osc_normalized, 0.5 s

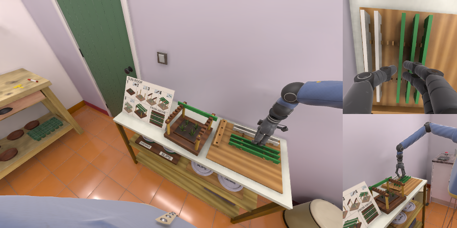R 774 -232 71, 0 0 -100, -100 3 0, 14, tips 0 -19 176, 15 18 178, -15 18 178. Base. Camera 130 32 745, 63 33 -70, 46 -89 -1

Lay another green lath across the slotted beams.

[-0.001, 0.000, -0.156, 0.000, 0.000, 0.000, 0.92, 0.000, 0.026, 0.000, 0.000, -0.033, -0.001, 0.000, -0.033, -0.001, 0.000, 0.000, 0.000]
